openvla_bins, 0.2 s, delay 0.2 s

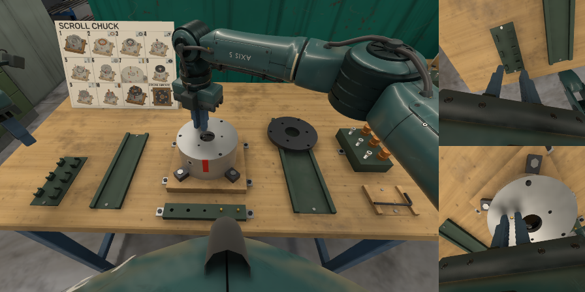R -50 -58 529, 0 68 73, 88 34 -32, 12. L -433 -21 435, 0 67 74, 86 38 -35, 29. Base. Head 2 47. Camera 1331, 0 -68 -73

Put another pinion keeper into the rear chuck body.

128 126 125 128 128 128 41 128 128 128 128 128 128 67 128 128 128 128 128
